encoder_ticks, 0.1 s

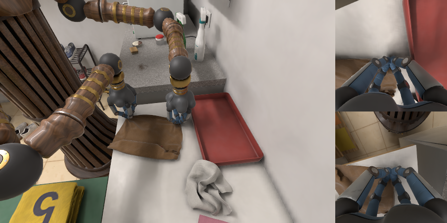R joints 33 77 -100 132 74 -92 46, 442 -30 839, 0 -1 -100, 59 81 -1, 0, tips 0 -10 178, 11 2 179, -2 6 179, -12 -3 177. L joints 24 80 -93 91 80 -87 -59, 703 15 840, 1 0 -100, 59 81 0, 5, tips 0 9 180, 7 -3 180, 1 -16 177, -7 -3 180. Torso joints 252. Base. Camera 834 -444 1419, -26 62 -74, 94 33 -5
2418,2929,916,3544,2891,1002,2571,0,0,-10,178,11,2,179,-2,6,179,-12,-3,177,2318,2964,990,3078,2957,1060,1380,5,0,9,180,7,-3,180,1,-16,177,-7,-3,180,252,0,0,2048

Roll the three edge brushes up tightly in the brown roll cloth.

2419,2930,918,3546,2894,1001,2571,0,0,9,165,-19,0,157,0,-23,157,13,0,160,2316,2963,990,3078,2958,1059,1381,0,0,-14,164,-24,0,157,0,9,160,25,0,157,252,0,0,2048
